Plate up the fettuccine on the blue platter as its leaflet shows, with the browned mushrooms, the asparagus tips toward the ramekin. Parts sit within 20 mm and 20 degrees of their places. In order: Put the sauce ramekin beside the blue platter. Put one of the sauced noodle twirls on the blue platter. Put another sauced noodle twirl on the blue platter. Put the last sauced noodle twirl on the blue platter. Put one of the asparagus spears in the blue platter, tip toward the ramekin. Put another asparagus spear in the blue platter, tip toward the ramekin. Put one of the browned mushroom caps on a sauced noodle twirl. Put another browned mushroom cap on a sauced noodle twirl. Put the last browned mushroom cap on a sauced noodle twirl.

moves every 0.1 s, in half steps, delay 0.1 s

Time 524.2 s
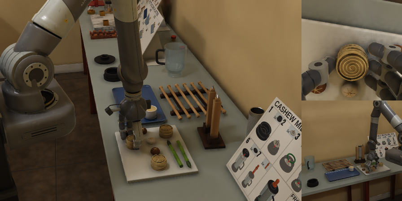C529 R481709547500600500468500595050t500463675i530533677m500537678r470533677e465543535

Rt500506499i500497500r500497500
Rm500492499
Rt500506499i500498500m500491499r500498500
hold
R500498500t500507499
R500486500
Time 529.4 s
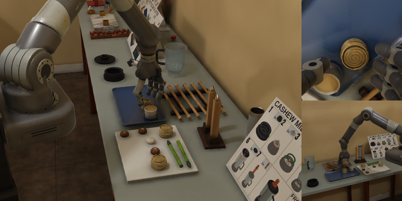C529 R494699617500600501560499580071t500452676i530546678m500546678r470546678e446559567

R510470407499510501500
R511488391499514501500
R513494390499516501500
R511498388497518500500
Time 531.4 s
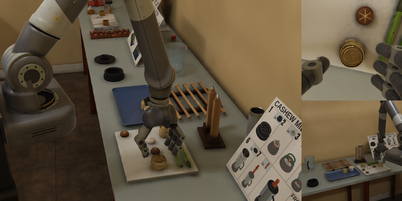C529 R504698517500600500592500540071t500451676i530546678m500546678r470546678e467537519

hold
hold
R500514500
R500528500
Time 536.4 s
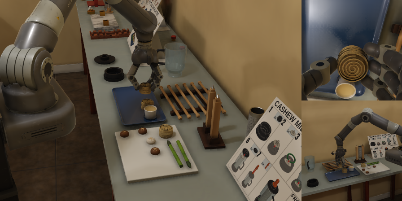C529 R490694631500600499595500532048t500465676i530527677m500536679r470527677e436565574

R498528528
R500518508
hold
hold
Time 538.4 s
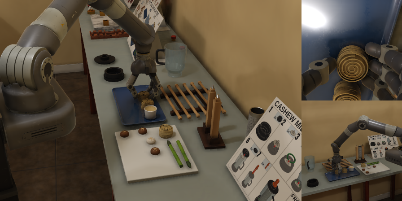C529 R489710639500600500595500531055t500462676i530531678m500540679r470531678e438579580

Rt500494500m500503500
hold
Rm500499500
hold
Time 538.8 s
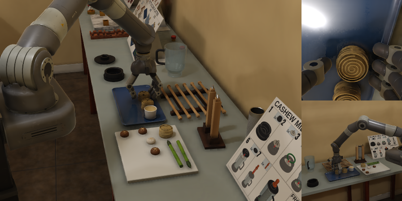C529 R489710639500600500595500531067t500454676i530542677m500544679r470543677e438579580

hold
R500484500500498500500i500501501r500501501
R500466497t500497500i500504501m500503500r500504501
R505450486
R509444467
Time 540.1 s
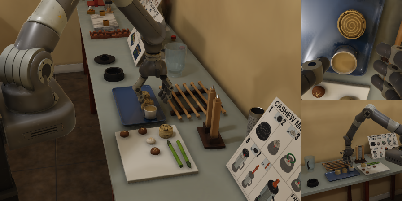C529 R500697604500600500595500532071t500452676i530546678m500546678r470546678e445556565

R533498398
R531500399
R530500403
R527500415
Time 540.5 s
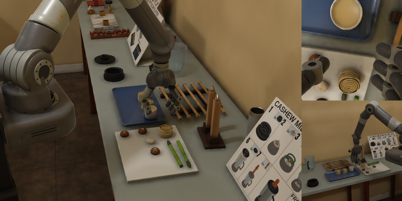C529 R508697578500600500595500532071t500452676i530546678m500546678r470546678e455549553

R520500433
R514500455
R508500477
hold
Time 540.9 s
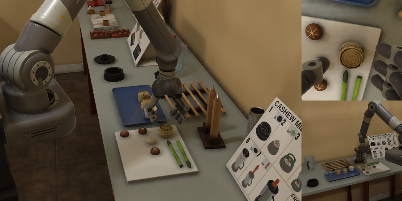C529 R512697566500600500595500532071t500452676i530546678m500546678r470546678e458547548

hold
hold
R499514501
R497530500500502500500
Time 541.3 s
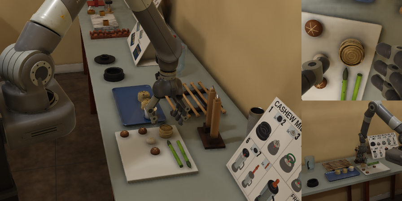C529 R512697565500600500595500532071t500452676i530546678m500546678r470546678e459547548

R497540500
R499542501
R500534500
R500524500
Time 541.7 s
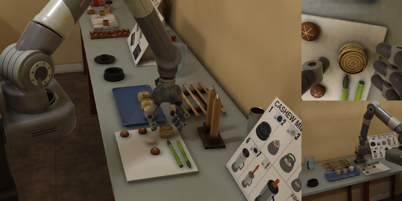C529 R512706565499600500595501531071t500452676i530546678m500546678r470546678e463553550

R500512500
hold
hold
Rt500504500i500496500m500496500r500496500
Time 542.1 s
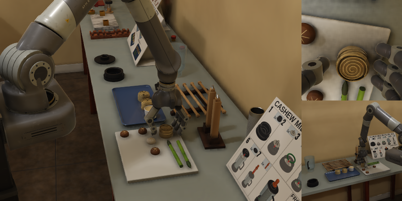C529 R512708565500600500595500532071t500452676i530546678m500546678r470546678e464554551

Rt500512500i500488500m500488500r500488500
Rt500512500i500488500m500488500r500488500
Rt500512500i500487500m500488500r500487500
Rt500503499i500498499m500498499r500498499
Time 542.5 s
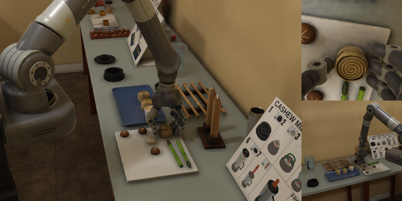C529 R512708565500600500595500532052t500461676i530536679m500536678r470536679e464554551

Rt500504499i500500499m500498499r500500499
Rt500506498i500500499m500496499r500500499
Rm500495499
Rt500507499i500497500m500493499r500497500
hold
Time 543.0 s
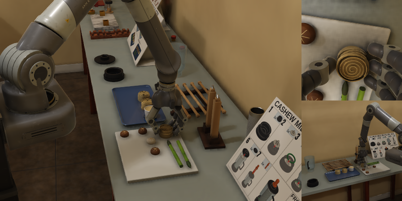C529 R512708565500600500595500532050t500463675i530533677m500537678r470533677e464554551

Rm500492499
Rt500507499i500498500m500491499r500498500
hold
R500498500i500498500r500498500
R500484500m500490498
R499468501e476480502
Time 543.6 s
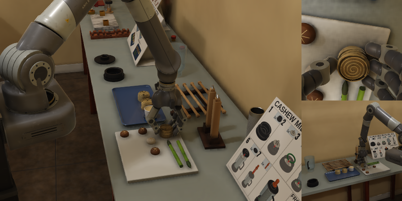C529 R512707565500600500595500532049t500465676i530529677m500538679r470529677e463553550

R496448510e463470500
R493438524499500499500e456466499
R484450554e453480513
R476468585e455500532
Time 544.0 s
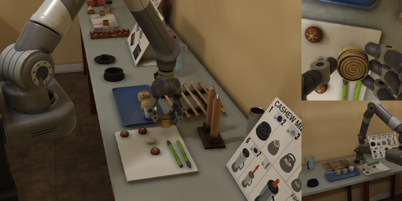C529 R510696571500600500595500531049t500465676i530528677m500537679r470529677e455547551

R470486602e458514543
R470496605e464522546
R470500602e467528543
R470500602e468530541
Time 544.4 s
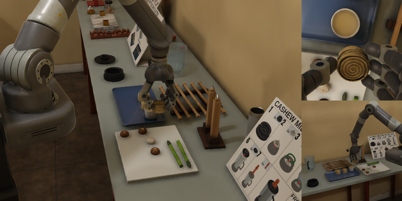C529 R504694594500600499595500531049t500465676i530528677m500537679r470529677e446552561

R470500602e469532540
R470500602
R470500602
R470500602
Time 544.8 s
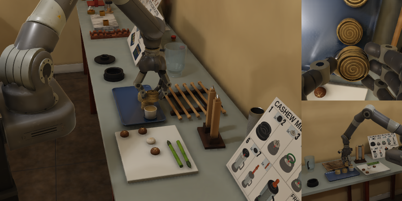C529 R498694614500600499595500531049t500465676i530528677m500537679r470529677e441557567

R470500602
R470500602
R472502601
R472504601
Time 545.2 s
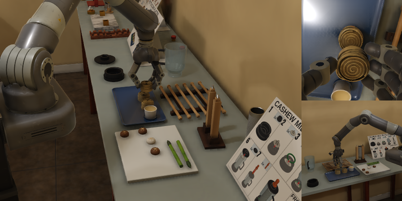C529 R490694639500600499595500531049t500465676i530528677m500537679r470529677e436571577

R473506597
R476508585
R484518557
R492522528
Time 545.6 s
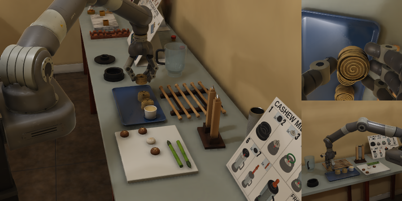C529 R485696657500600498595500532049t500465676i530528677m500537679r470529677e436586583

R499516510
hold
R501498499
Rt500507499i500499500m500489498r500499500
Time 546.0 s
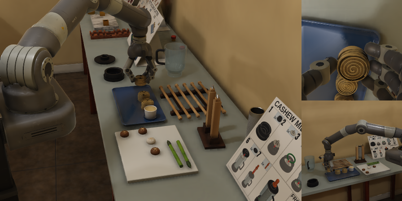C529 R485698659500600499595500532049t500465676i530528677m500537679r470529677e436588584

hold
hold
R499516499503500500500
R496534499
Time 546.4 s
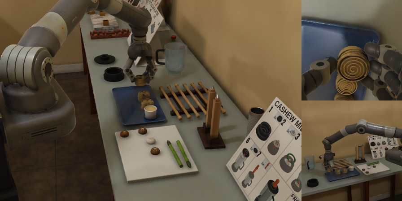C529 R485700659500600500595500532049t500465676i530528677m500537679r470528677e437588584

R497542500
R499538501
R500532500
R500522500t500505499m500491499
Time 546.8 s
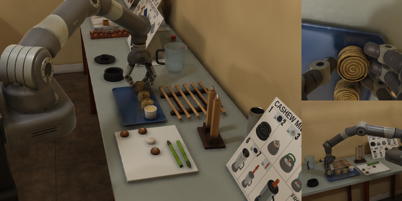C529 R484707659500600500595500531049t500465676i530528677m500537679r470528677e437592584

R499512499t500502500m500497500
R500502500t500499500i500501500m500501500r500501500
Rt500498500i500503500m500502500r500503500
Rt500497500i500504500m500503500r500504500
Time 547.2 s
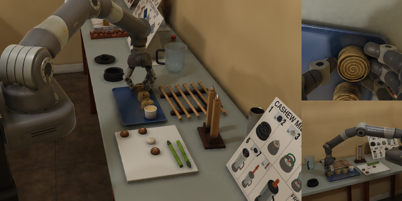C529 R484710659500600500595500531052t500463676i530529677m500539679r470529677e438594585

Rt500496500i500505500m500504500r500505500
Rt500490499i500513500m500508499r500513500
Rt500492499m500505499
Rm500501499
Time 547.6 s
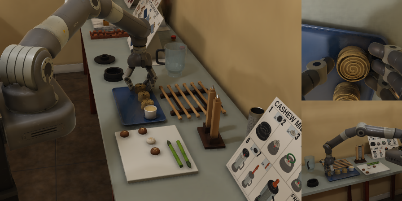C529 R484710659500600501595500532064t500457676i530537678m500545679r470538678e438594585

Rt500498500m500498500
hold
hold
R500484500i500501501r500501501
R500466497499500501500t500504500i500496501m500496500r500496501
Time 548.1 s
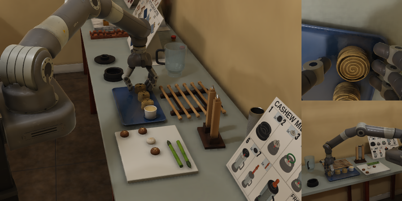C529 R484709659500600500595500531067t500454676i530543677m500544678r470543677e438594585

R504446487t500512500i500488500m500488500r500488500e490460493
R511438472t500512500i500488500m500488500r500488500
R521446445t500512500i500488500m500488500r500488500
R530464415500502500500t500512500i500488500m500487500r500488500
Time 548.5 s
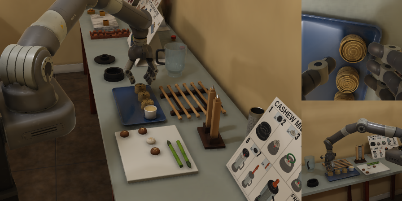C529 R486698655500600500595500532046t500463676i530532678m500533678r470532678e436585583

R537480399t500512500i500490500m500489500r500490500
R535488398499502501500t500505500i500495500m500494500r500495500
R535496398497504500500t500505500i500497500m500497500r500497500
R538500398t500502499m500498499
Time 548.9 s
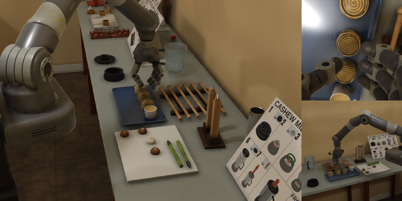C529 R493694633500600501595500530024t500474676i530522678m500522678r470522678e438568575

R537500396499502501500t500505499i500497499m500496499r500497499
R537500396499502501500t500501500i500499500m500499500r500499500e521464467
R535500398t500503499i500498499m500498499r500498499
R534500399497504500500t500500501i500501500m500501500r500501500
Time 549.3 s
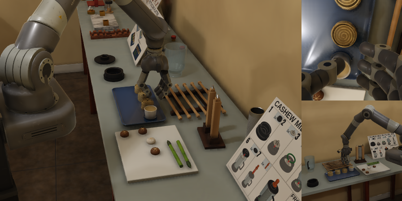C529 R502694610500600501596500529019t500477675i530520678m500519678r470520678e443558568

R537498399
R538500398500502500500i500501501r500501501
R537500396500502500500
R535500398
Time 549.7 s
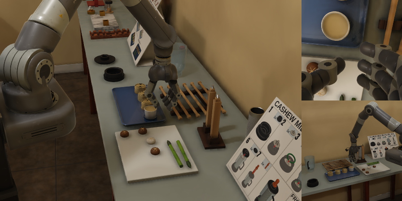C529 R510694588500600501596500527019t500477676i530521678m500520678r470521678e450552559

R535500398499504501500
R537500399
R535502398499502499500
R535502398499502499500
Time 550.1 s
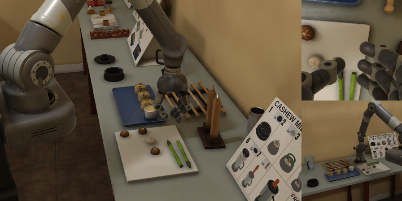C529 R519694562500600500597500525019t500477676i530521678m500520678r470521678e460547546

R537506399500504500500
R536510401e539502460
R533516406
R527522418500502500500
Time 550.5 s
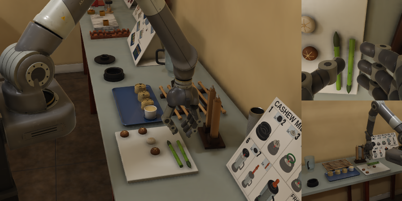C529 R526696543500600501597500523019t500477676i530521678m500520678r470521678e467546539

R520528442
R512528467
R504518487
hold
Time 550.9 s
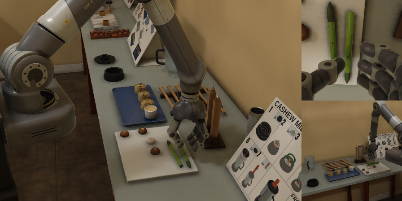C529 R529702532499600501598501522019t500477676i530521678m500520678r470521678e475550532

hold
R501514501499500499500
R501532501
R501536501499498499500
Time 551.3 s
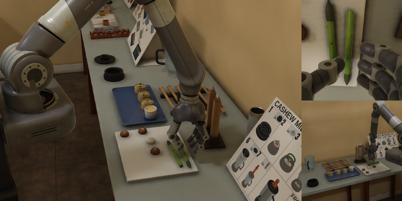C529 R529705532500600500598500522019t500477676i530521678m500520678r470521678e477552533

R501530499
R500522500
R499518501
R500510500
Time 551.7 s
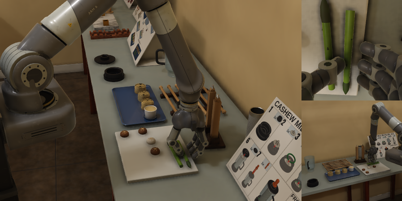C529 R530711532500600500597500523019t500477676i530521678m500520678r470521678e480556534

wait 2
R500502500
R500500500t500504500i500495500m500497501r500495500
R500500500501500501500t500505500i500494500m500496501r500494500
Rt500505500i500498500m500495500r500494500
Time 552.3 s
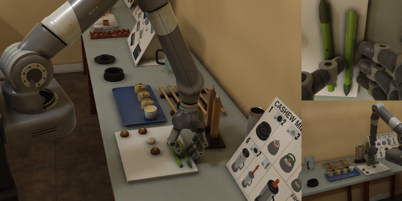C529 R530711532500600500597500523017t500479676i530519679m500519678r470519679e480556534

Rt500502499i500498499m500499499r500498499
R499500501t500503499i500497499m500498499r500498499
R496500513t500503499r500498499
R493500524
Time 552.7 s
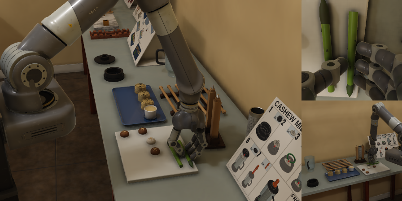C529 R529711533500600500597500523009t500483675i530515678m500516678r470515678e480556533

R491500535
R489498540
R488498541
R488500541
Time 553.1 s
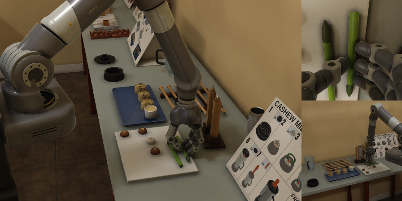C529 R527710542500600500597500523007t500484675i530514678m500515677r470514678e477556539

R488500541
R489500540
R489500540
R489500540
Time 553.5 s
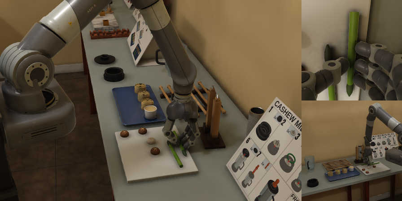C529 R525711549500600500597500523007t500484675i530514678m500515677r470514678e474557543

R489500537
R492500531
R497500517
Rt500499500i500501500m500501500r500501500
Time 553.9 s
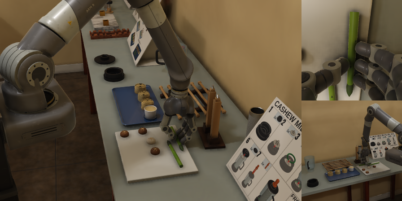C529 R523711557500600500597500523007t500484675i530514678m500515677r470514678e471558547

R500500500t500497500i500503500m500503500r500503500
Rt500496500i500504500m500504500r500504500
Rt500496500i500505500r500505500
Rt500496500m500503500
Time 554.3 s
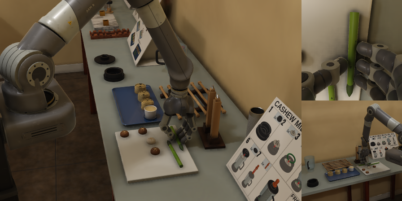C529 R523711557500600500597500523014t500481675i530518678m500518677r470517677e471558548

hold
Rt500498501r500502501
Rm500501501
hold
Ri500501500
hold
R500498500
R500484500
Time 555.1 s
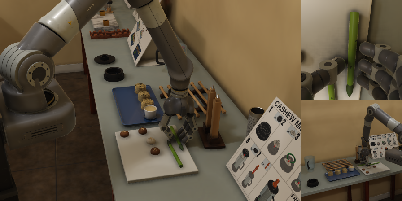C529 R523710557500600500597500523020t500478676i530521678m500521678r470521678e471558548

R500468497499498499500
R497450483
R492442462
R489456431500498500500
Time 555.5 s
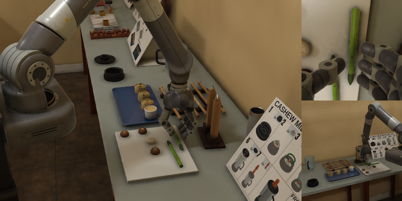C529 R522702555501600500597499524019t500478676i530521678m500521678r470521678e468553546

R486478405e502466449
R486492400499496501500e511474449
R486498408e515480450
R489500428500498500500e514486460
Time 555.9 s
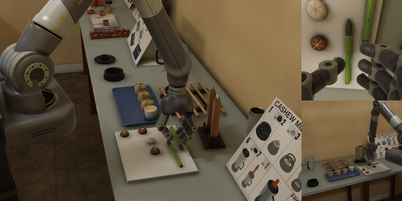C529 R519698532501600500597499526019t500478676i530521678m500521678r470521678e468543532

R492500451
R495500476
R500500494499500501500
hold
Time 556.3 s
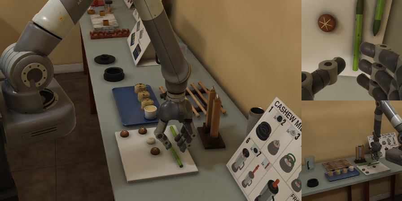C529 R518697526501600500596499527019t500478676i530521678m500521678r470521678e469542528

hold
Rt500499500i500501501r500501500
Rt500490504i500515505m500510503r500515504
Rt500467507i500551505m500532506r500544506
Rt500445503i500581491m500549503r500572496
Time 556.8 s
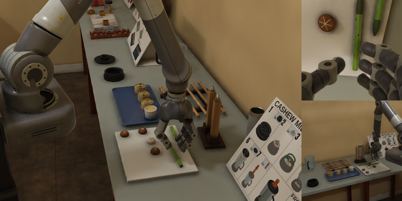C529 R518697526500600500596500527024t500476677i530525680m500523679r470524680e469542529

Rt500442496i500579477m500557496r500574483
Rt500458493i500545481m500540494r500561473
Rt500478495i500518489
Rt500491497i500511492r500514489
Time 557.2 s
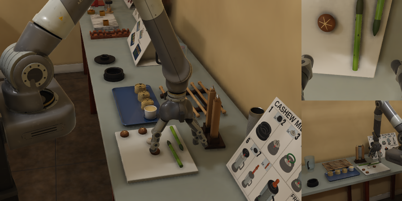C529 R518697526500600500596500527150t500414678i530613666m500587680r470616664e469542529

Rt500495498i500510492r500505496
Rt500502499m500497500
R500502500t500510499i500504497m500489499
R501504499
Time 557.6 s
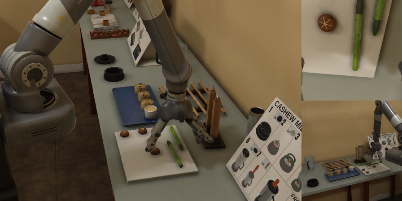C529 R518697526500600500596500527152t500409677i530623658m500589679r470622660e469542529

R503504497t500510499m500490499
R503504497501500499500t500508499m500489499
R501504499t500507500m500488500
R501504499t500507500m500488500
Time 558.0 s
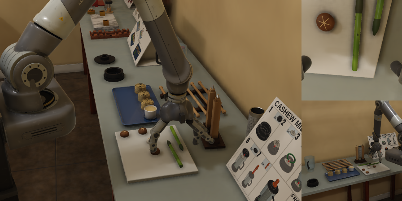C529 R519699525501600500596499526124t500423676i530625657m500571678r470623659e471543528

R503504500t500507500m500487501
R504504499501500499500t500507499m500487500
R503504497t500508500m500488500
R501504496t500508500m500488499
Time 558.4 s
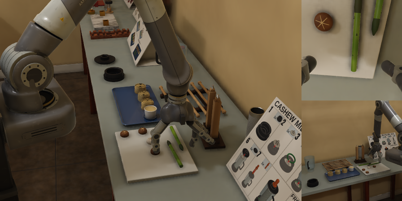C529 R519699525501600501596499526104t500430676i530625657m500558678r470623659e471543528

R501504499t500509500m500488493
R503506500500500497500t500510500m500488488
Rt500510500m500487484
R501504499t500510500m500489489
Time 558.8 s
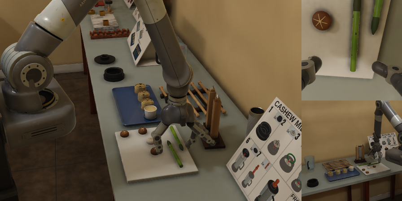C529 R520701525503600501596497526074t500441676i530625657m500539669r470623659e472544527

R503504497t500510498m500490494
R503506497t500511492m500491498
R501504499501500499500t500512487m500494500
R501504499t500512484m500496500
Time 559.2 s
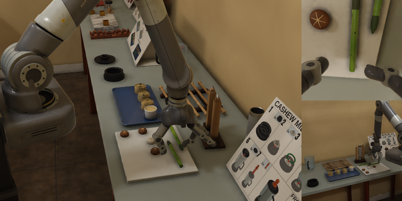C529 R520702524503600501596497526052t500452674i530625657m500528660r470623659e473545527

R503504497t500511489
R504504499t500509494
R503504500t500507498
R501504499500500497500t500505500
